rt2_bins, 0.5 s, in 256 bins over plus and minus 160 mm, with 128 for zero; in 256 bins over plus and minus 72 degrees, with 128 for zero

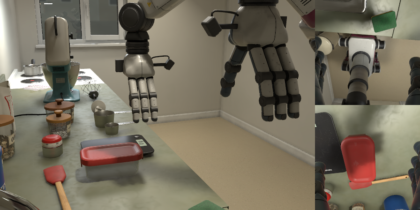R 554 -380 193, 0 1 -100, 5 100 1, 126, tips 0 -76 145, 23 75 146, 0 75 146, -23 74 146. L 459 -33 294, 0 0 -100, 0 -100 0, 126, tips 0 76 145, 23 -74 147, 0 -74 147, -23 -74 147. Camera 773 391 415, -32 -91 -26, -94 33 0

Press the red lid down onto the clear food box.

1 128 128 128 128 128 128 0 128 128 128 128 128 128 128 128 128 128 128 128 128 128 128 128 128 128 0 128 128 128 128 128 128 128 128 128 128 128 128
